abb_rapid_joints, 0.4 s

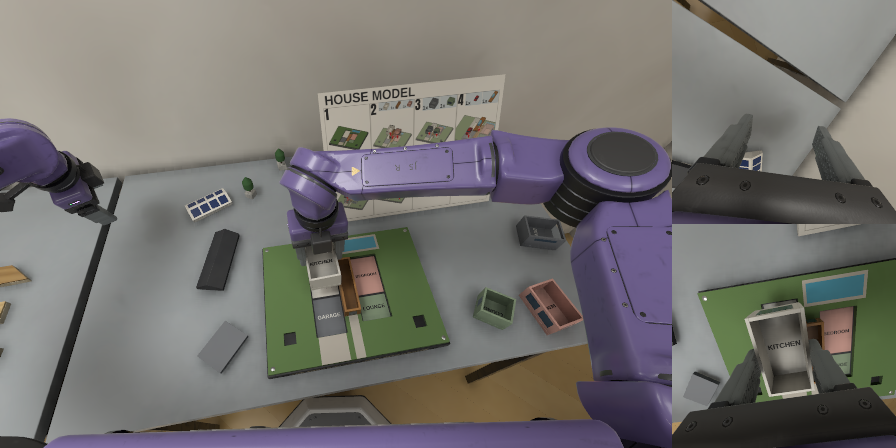R joints 98 17 78 102 68 95 45, 420 22 910, 0 0 -100, 18 -98 0, 59. L joints 140 71 28 97 -73 -71 -18, 544 482 932, 31 15 -94, 81 47 35, 76. Torso joints 729. Base. Head -1 55. Camera 122 -1 1434, 57 -1 -82, -3 -100 0
T_ROB_R: MoveAbsJ [98.3,16.7,77.8,101.5,67.6,94.7,44.7], vmax, fine, tool0;
T_ROB_R: g_MoveTo 59.4;
T_ROB_L: MoveAbsJ [139.8,70.7,27.8,97.4,-72.8,-70.8,-18.3], vmax, fine, tool0;
T_ROB_L: g_MoveTo 76.2;
Set_torso [729.0];
Set_base [0.0,0.0,0.0];
Set_head [-1.4,54.9];

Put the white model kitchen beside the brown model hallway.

T_ROB_R: MoveAbsJ [94.6,15.2,75.9,100.0,65.2,91.5,48.3], vmax, fine, tool0;
T_ROB_R: g_MoveTo 49.5;
T_ROB_L: MoveAbsJ [139.9,70.8,27.7,97.4,-72.9,-70.8,-18.2], vmax, fine, tool0;
